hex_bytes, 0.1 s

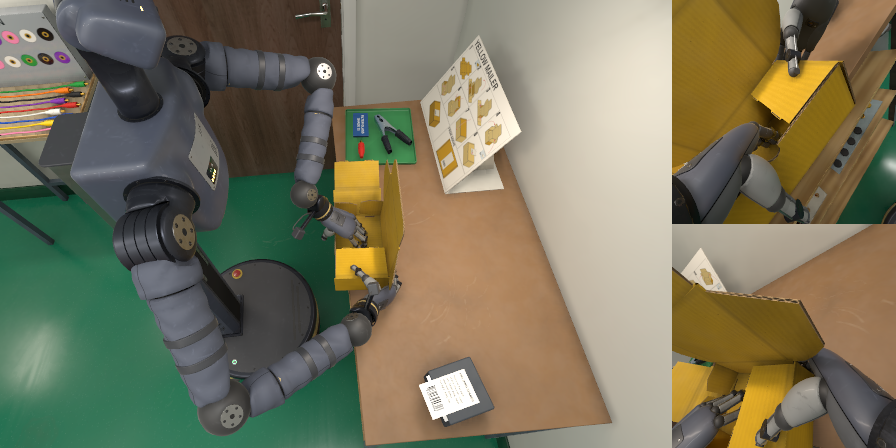R 63 982 434, -24 40 88, 92 38 8, 96, tips 20 -12 122, 21 106 124, 4 106 125, -12 107 122, -28 105 102. L -21 1034 549, 1 100 3, -95 0 32, 96, tips 15 12 123, 21 -106 124, 4 -106 125, -12 -107 121, -28 -103 103. Base. Camera 1901, -3 86 51, 100 4 0

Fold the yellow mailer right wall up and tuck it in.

8008008008008008001338008008008008008008008008008008008008008008007FE83B7317E481081D000800800800800800800800800800800800800800800800800800800
